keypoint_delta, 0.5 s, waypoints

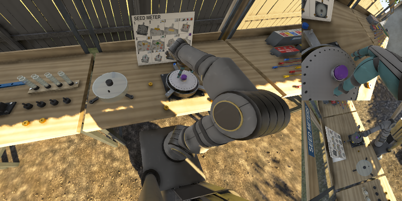R 203 415 445, 3 100 1, 88 -3 48, 81, tips 13 -10 103, 20 89 104, 5 87 106. Base. Head -10 58. Camera 519, 0 85 53, 100 0 0

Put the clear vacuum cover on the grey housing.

R454501496528499498472500506t500514501i500487501m500489500 B500500500
